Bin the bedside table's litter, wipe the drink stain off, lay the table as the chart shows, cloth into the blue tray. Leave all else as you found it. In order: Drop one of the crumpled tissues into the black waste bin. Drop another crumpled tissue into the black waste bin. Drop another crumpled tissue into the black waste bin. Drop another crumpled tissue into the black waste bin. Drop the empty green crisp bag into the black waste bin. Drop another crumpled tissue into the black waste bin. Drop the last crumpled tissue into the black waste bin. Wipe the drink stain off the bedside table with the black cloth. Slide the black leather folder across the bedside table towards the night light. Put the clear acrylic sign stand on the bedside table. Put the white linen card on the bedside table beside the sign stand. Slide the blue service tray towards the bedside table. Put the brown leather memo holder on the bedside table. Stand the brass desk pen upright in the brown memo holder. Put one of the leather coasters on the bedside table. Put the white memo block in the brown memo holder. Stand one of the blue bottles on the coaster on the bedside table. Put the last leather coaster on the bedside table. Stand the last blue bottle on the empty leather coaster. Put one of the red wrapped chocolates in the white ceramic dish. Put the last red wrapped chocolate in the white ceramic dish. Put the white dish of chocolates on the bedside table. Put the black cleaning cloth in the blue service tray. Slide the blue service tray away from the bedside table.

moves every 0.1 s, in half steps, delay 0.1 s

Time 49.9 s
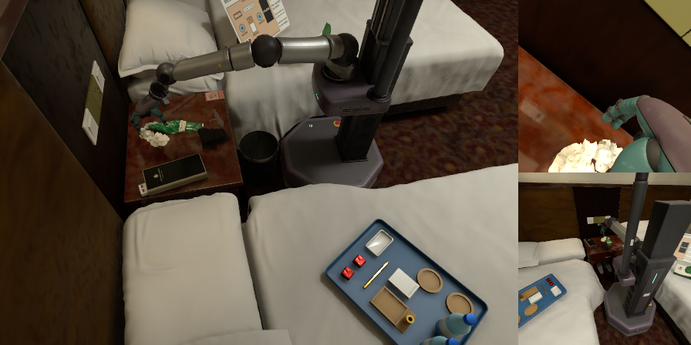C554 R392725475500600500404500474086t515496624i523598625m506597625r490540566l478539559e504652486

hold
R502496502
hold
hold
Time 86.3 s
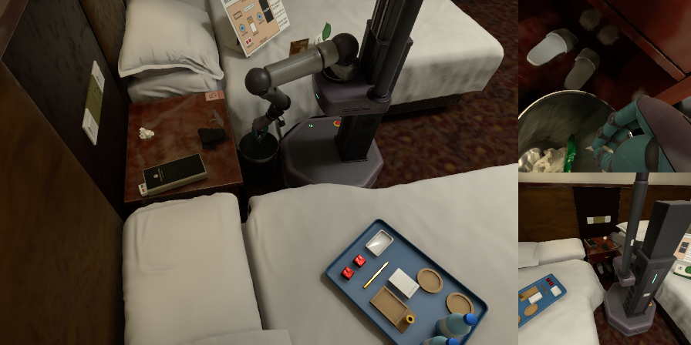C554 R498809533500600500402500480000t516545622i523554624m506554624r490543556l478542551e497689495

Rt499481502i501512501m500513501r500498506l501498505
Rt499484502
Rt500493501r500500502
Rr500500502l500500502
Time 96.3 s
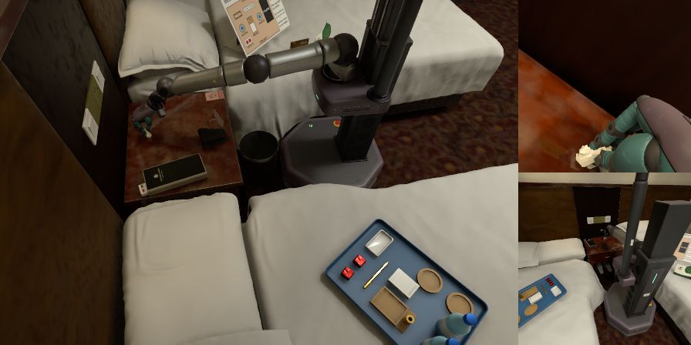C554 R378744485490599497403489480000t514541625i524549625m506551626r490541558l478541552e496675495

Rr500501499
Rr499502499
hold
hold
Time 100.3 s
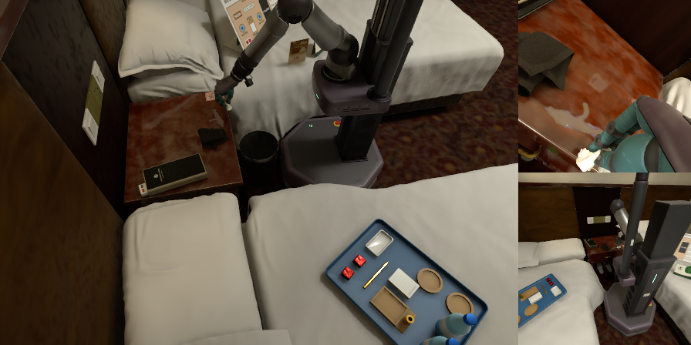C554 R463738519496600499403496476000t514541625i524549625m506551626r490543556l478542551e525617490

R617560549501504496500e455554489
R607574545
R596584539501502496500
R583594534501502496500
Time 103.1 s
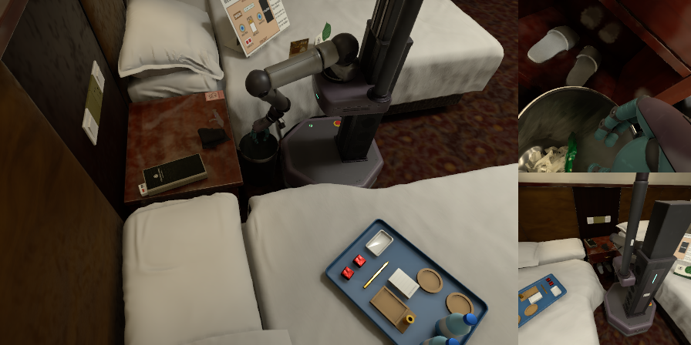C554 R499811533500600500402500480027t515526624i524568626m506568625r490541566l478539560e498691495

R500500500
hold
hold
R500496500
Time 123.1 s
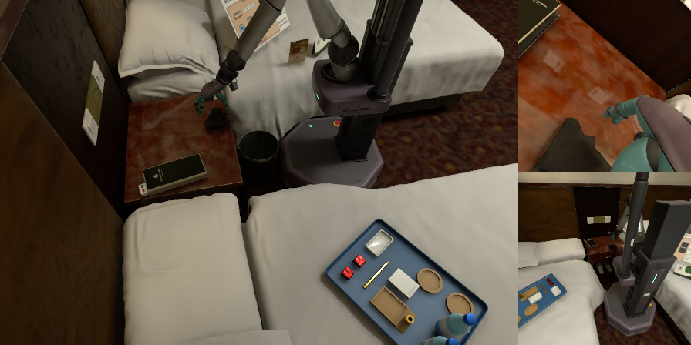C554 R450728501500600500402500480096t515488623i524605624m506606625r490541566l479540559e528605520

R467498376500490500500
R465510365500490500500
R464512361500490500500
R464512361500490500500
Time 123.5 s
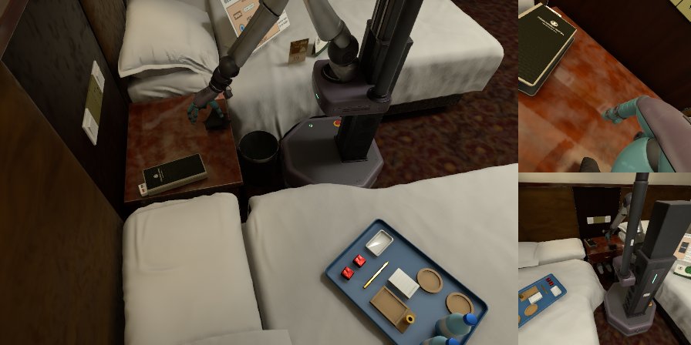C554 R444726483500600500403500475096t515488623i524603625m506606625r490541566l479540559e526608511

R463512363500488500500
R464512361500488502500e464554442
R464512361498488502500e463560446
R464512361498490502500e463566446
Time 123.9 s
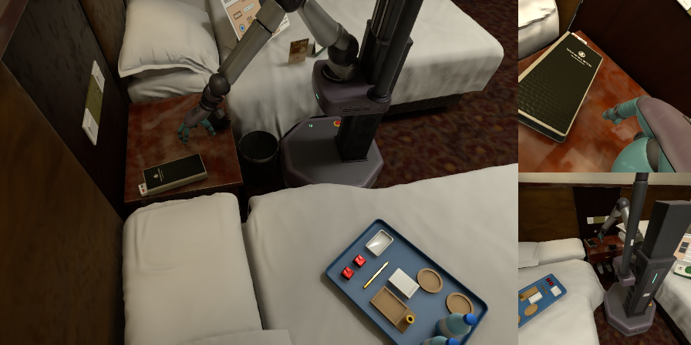C554 R438728459501600501405501469096t515488623i524603625m506606625r490541566l479540559e521615500

R463514363498490500500
R463512363500490500500
R463512365500490502500
R464512367500490502500
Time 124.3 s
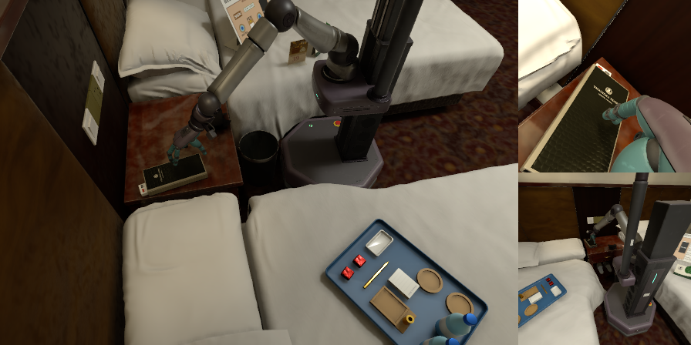C554 R432730436501600500407501463096t515488623i524603625m506606625r490541566l479540559e514627492

R470510382498490502500
R476508404
R483504438498494502500
R492500466
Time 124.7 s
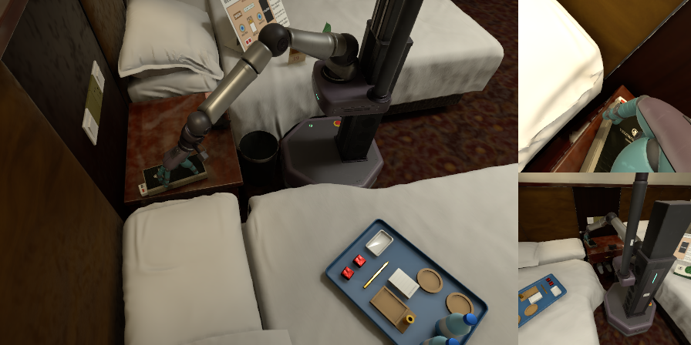C554 R426733416501600500409501458096t515488623i524603625m506606625r490541566l479540559e510642483

hold
R500498498500500500500
hold
hold
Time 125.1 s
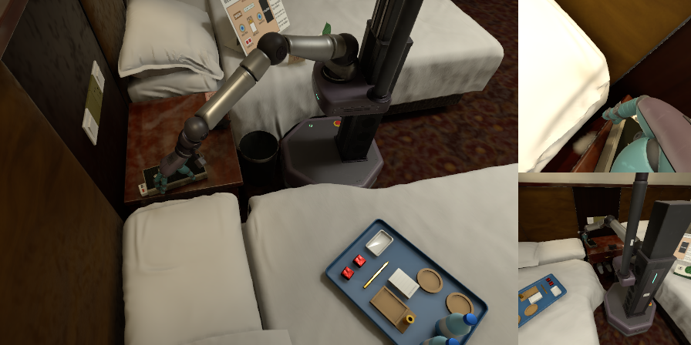C554 R425733411500600500410500457096t515488623i524603625m506606625r490541566l479540559e509646481

hold
hold
hold
R502496502
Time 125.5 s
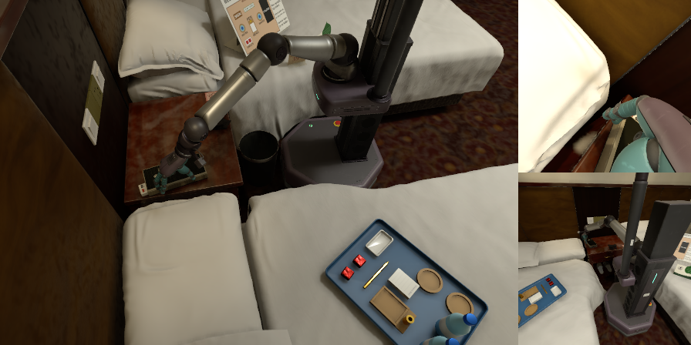C554 R425733411500600500410500457096t515488623i524603625m506606625r490541566l479540559e509646480

R500494502
hold
hold
hold
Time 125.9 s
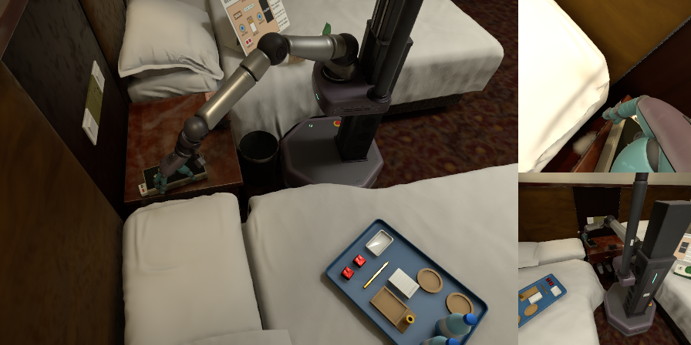C554 R425733411500600500410500457096t515488623i524603625m506606625r490541566l479540559e509646481

hold
hold
hold
hold
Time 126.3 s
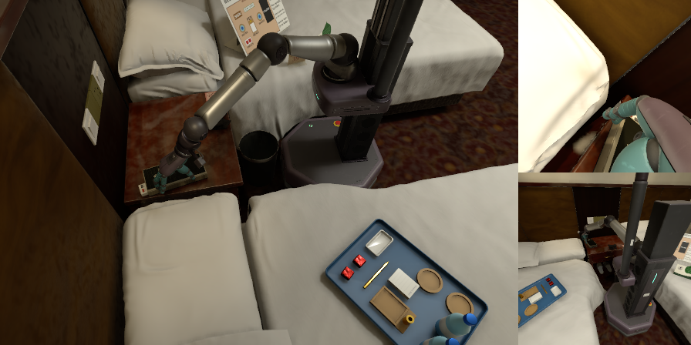C554 R425733411500600500410500457096t515488623i524603625m506606625r490541566l479540559e509646481

hold
hold
hold
hold
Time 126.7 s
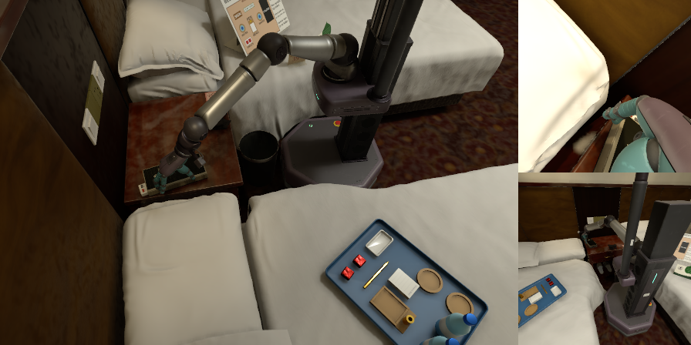C554 R425733411500600500410500457096t515488623i524604625m506606625r490541566l479540559e509646481

hold
hold
hold
hold
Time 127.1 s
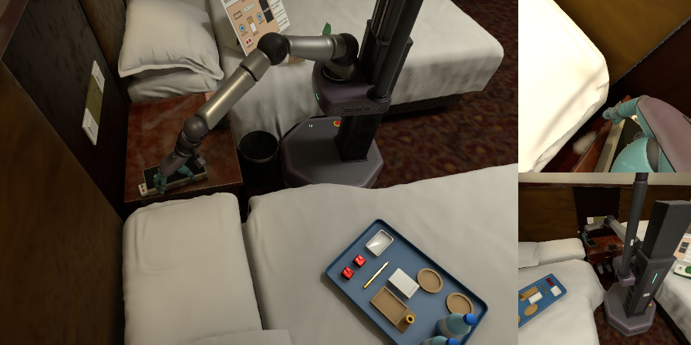C554 R425733411500600500410500457096t516488623i524604625m506606625r490541566l479540559e509646481

hold
hold
hold
hold
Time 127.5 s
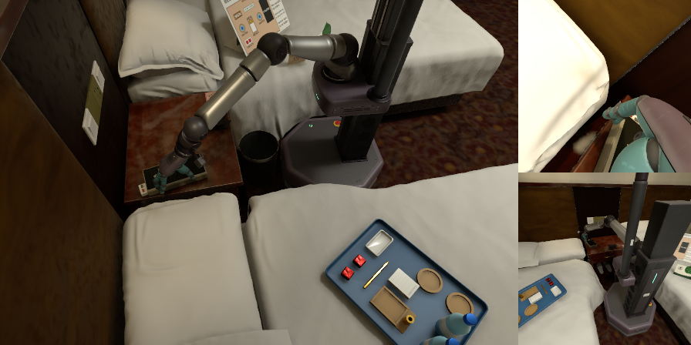C554 R425733411500600500410500457096t516488623i524604625m506606625r490541566l479540559e509646481

hold
hold
hold
R502524502
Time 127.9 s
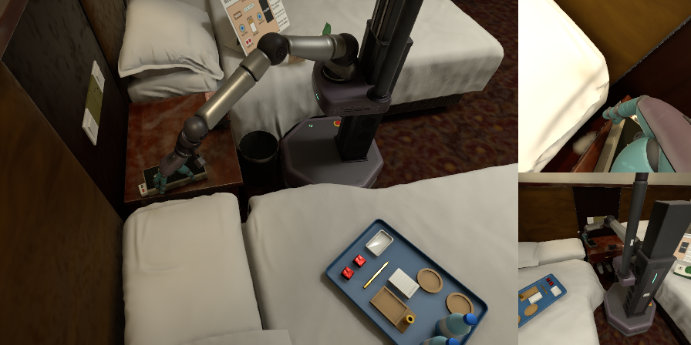C554 R425733411500600500410500457096t516488623i524604625m506606625r490541566l479540559e509646481

R501548504
R500564510
R496558520500500502500
R487538536500502502500
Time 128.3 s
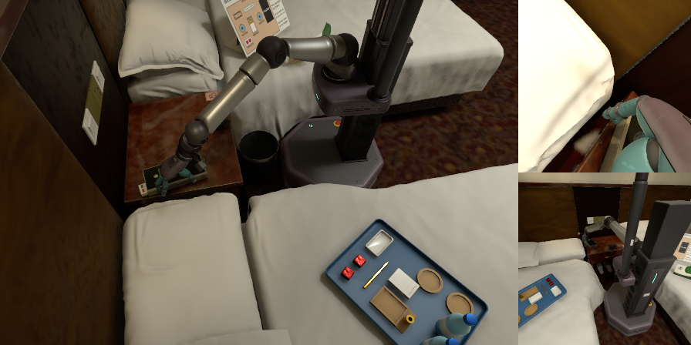C554 R425739412501600500410501457096t516488623i524604625m506606625r490541566l479540559e509650480

R479520557500504502500
R469504578498508500500
R461498596500512500500
R457498608500514500500t499500500
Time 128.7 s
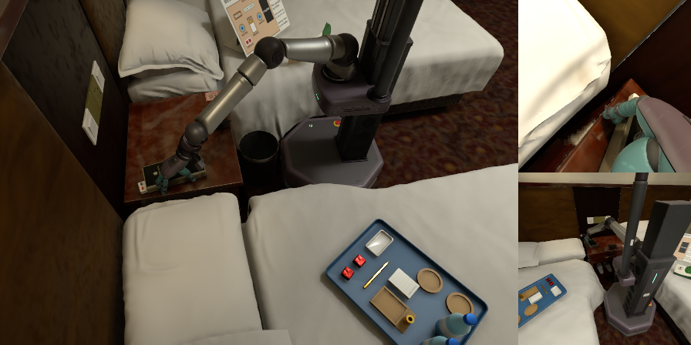C554 R422744419500600500409500458096t516488623i524604625m507606625r490541566l479540559e507650483

R456498612500514500500
R458498614500514500500
R460498614500512500500
R464498615500510500500m499500500
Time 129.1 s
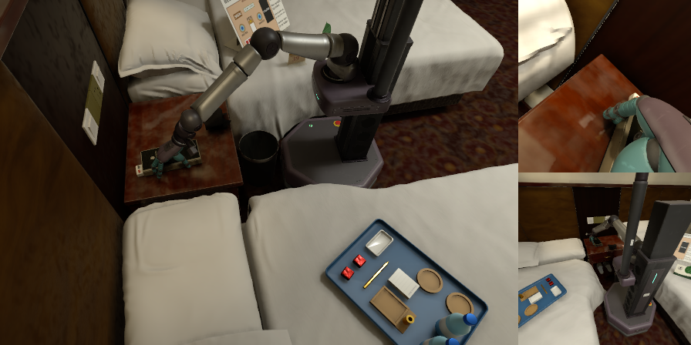C554 R414744437500600500406500466096t516488623i524604625m507606625r490541566l479540559e503647491

R468498616500508500500
R473498617500508500500
R477498618500506500500
R483498619500506500500e487486581
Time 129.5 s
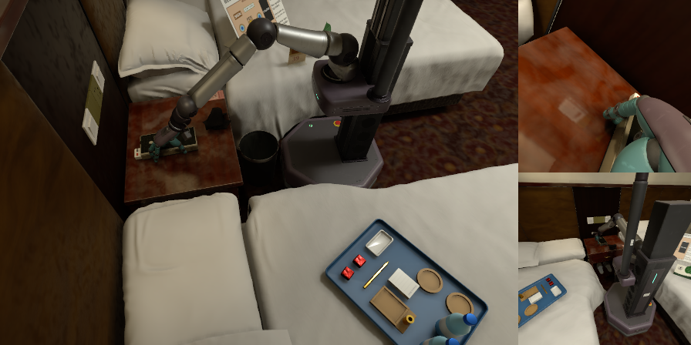C554 R408744456500600500404500471096t515488623i524604625m506606625r490541566l479540559e500644501

R485498621e487488587
R489498620
R491498620
R493498621
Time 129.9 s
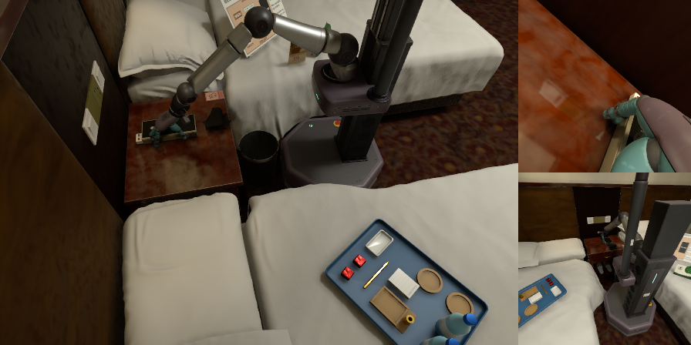C554 R406744475500600500404500473096t515488623i524604625m506606625r490541566l479540559e498642515

R495496621
R495498619
R495496613
R494498595
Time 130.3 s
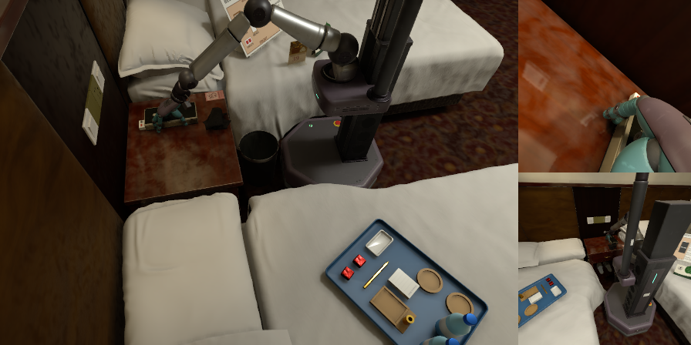C554 R404744495500600500404500473096t515488623i524604625m506607625r490541566l479540559e498641530

R496498575
R498498544
hold
hold
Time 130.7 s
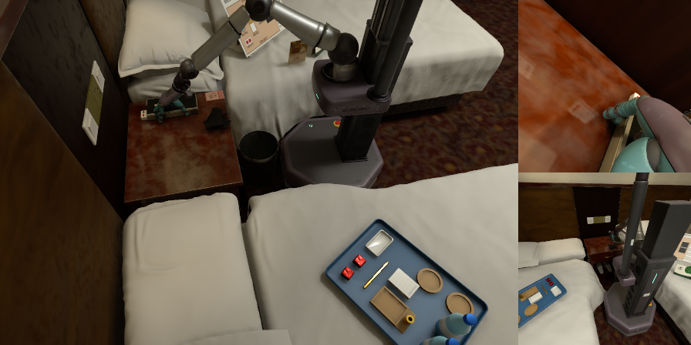C554 R403744509500600500404500473096t515488623i524604625m506607625r490541566l479540559e499642540

hold
hold
hold
hold
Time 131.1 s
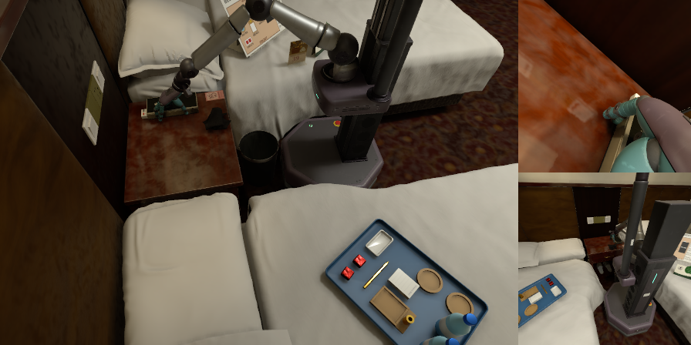C554 R403744510500600500404500473096t515488623i524604625m506607625r490541566l479540559e499642541

R500500498
Rm501500500
hold
hold
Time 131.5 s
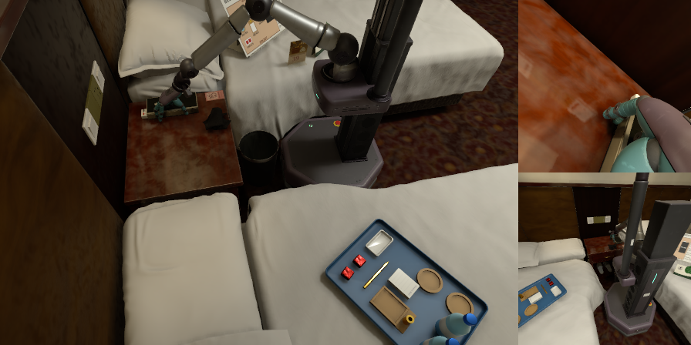C554 R403744509500600500404500473096t515488623i524604625m506607625r490541566l479540559e499642541

hold
hold
hold
hold
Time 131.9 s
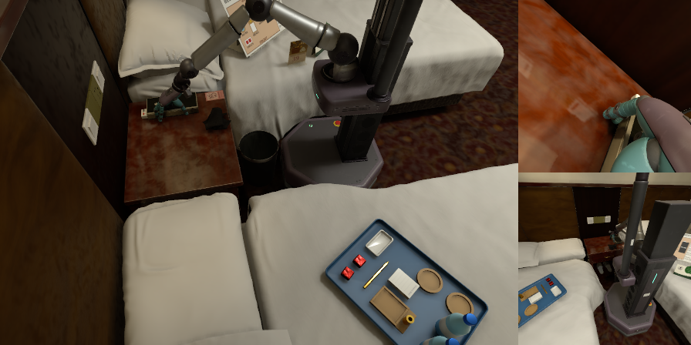C554 R403744509500600500404500473096t515488623i524604625m507607625r490541566l479540559e499642541

hold
hold
hold
hold
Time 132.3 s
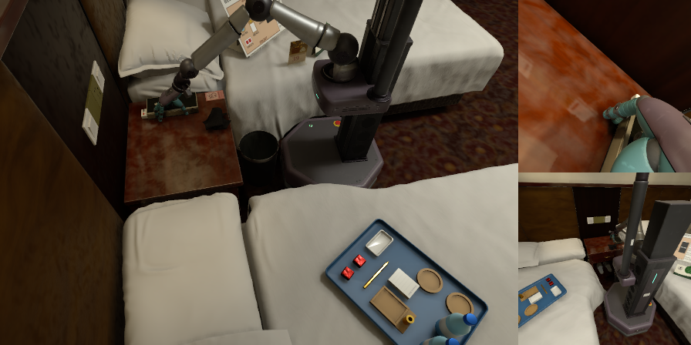C554 R403744509500600500404500473096t515488623i524604625m507607625r490541566l479540559e499642541

hold
hold
hold
hold
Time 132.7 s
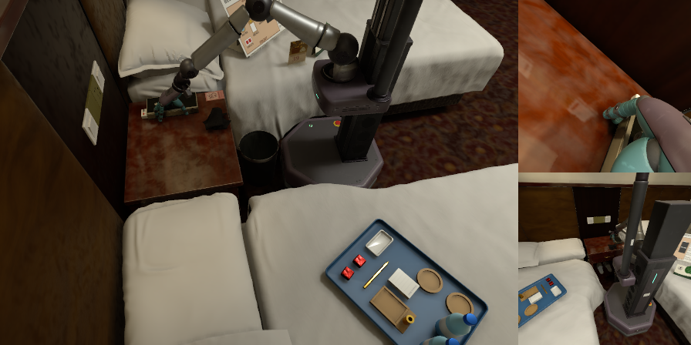C554 R403744509500600500404500473096t515488623i524604625m507607625r490541566l479540559e499642541

hold
hold
hold
hold
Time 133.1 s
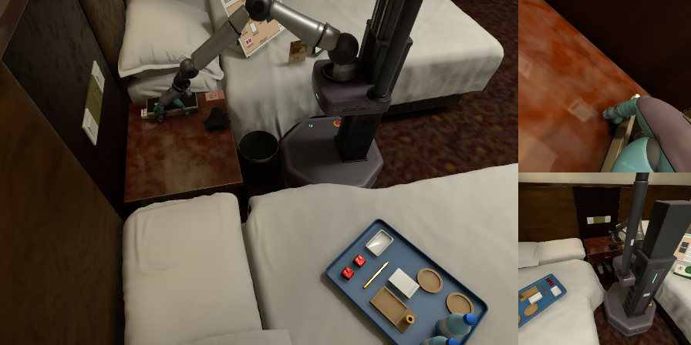C554 R403744509500600500404500473096t515488623i524604625m507607625r490541566l479540559e499642541

hold
hold
hold
hold
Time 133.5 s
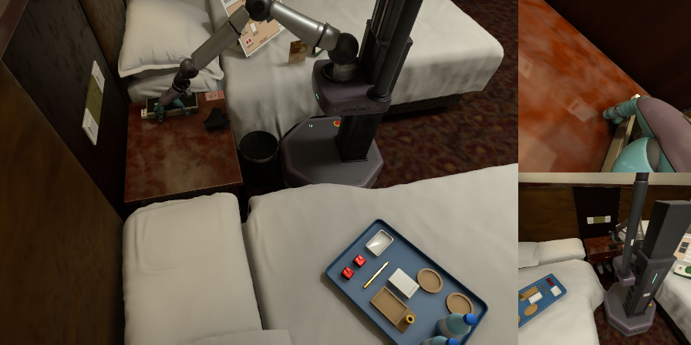C554 R403744509500600500404500473096t515488623i524604625m507607625r490541566l479540559e499642541

hold
hold
hold
hold
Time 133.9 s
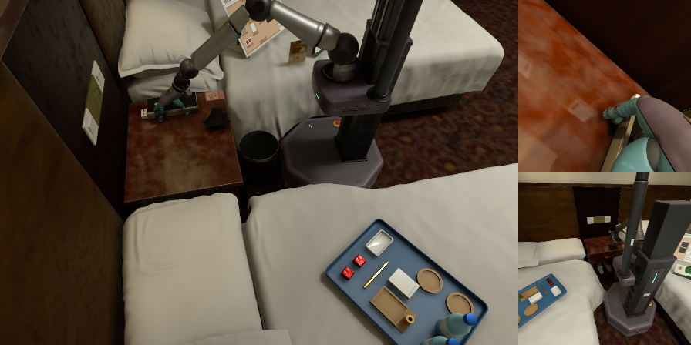C554 R403744509500600500404500473096t515488623i524604625m507607625r490541566l479540559e499642541

hold
hold
hold
hold
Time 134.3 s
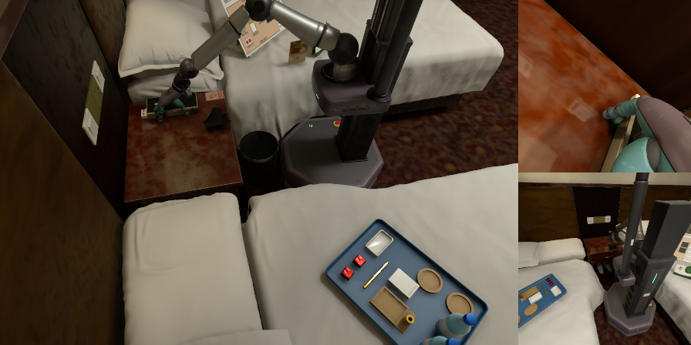C554 R403744509500600500404500473096t515488623i524604625m507607625r490541566l479540559e499642541

hold
hold
hold
R505472493
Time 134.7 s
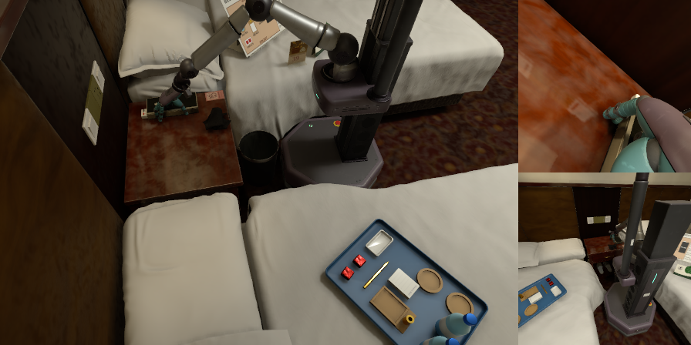C554 R403744509500600500404500473096t515488623i524604625m507607625r490541566l479540559e499642541

R510444490t500510502i500494501m500494500
R532416502498504502500t500518502i500488501m500488500
R554406525496510499500i500490500m500488500
R578408550494514499500t500512500m500488500
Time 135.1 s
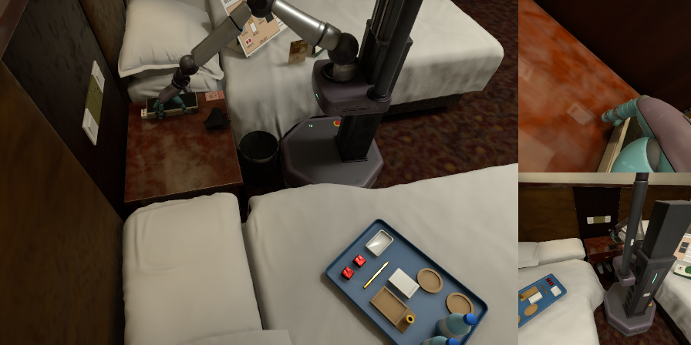C554 R405737508500600500404500474087t515497624i524597627m507600625r490541566l479540559e501637540

R592414564492516498500t500511500i500493499m500488500
R598420572492516498500t500507500i500490500m500488500
R600422574490516498500t500506500i500489500m500488500
R599424576492516498500i500495500m500495500
